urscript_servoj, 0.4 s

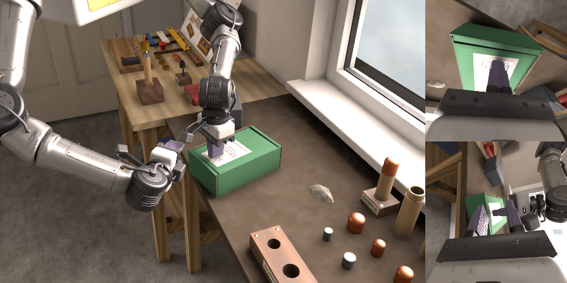R joints 38 49 -64 74 -36 80 -12, 449 -245 134, -28 94 -19, 11 23 97, 36. L joints 58 -8 -83 59 57 -83 -48, 503 -136 91, 0 0 -100, -91 42 0, 0. Torso joints 410. Base. Camera 952 -883 738, -43 70 -58, 86 52 -1
servoj([0.6647, 0.8530, -1.1083, 1.2962, -0.6224, 1.3899, -0.2019]) # right
rq_move(156) # right
servoj([1.0149, -0.1439, -1.4458, 1.0259, 0.9968, -1.4521, -0.8342]) # left
rq_move(255) # left
set_torso([0.410])
set_base([0.000, 0.000, 0.0000])

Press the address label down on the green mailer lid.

servoj([1.0108, -0.1448, -1.4464, 1.0217, 0.9929, -1.4475, -0.8367]) # left
rq_move(250) # left
set_base([0.000, 0.000, -0.0002])
